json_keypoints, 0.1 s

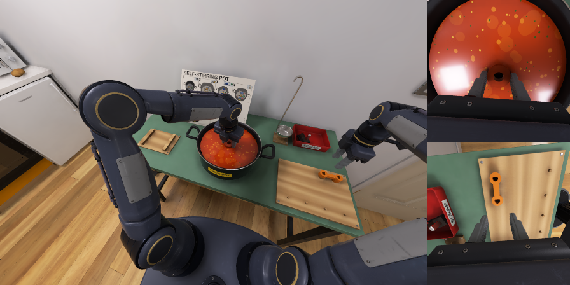R 456 -388 135, 0 0 -100, -100 9 0, 40. L 471 46 108, 16 -6 -99, -34 -94 0, 43. Base. Camera 48 17 610, 62 15 -77, 23 -97 0
{"right": {"points": [456.5, -388.3, 254.6, 486.4, -390.8, 134.5, 426.2, -385.1, 134.7]}, "left": {"points": [451.3, 53.3, 226.6, 459.9, 16.3, 108.5, 481.3, 75.6, 108.3]}, "base": [0.0, 0.0, 0.000]}

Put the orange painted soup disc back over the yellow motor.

{"right": {"points": [455.9, -420.4, 228.5, 483.7, -422.6, 108.5, 427.4, -417.3, 108.6]}, "left": {"points": [451.0, 53.5, 215.8, 461.8, 21.9, 97.8, 479.1, 70.0, 97.6]}}
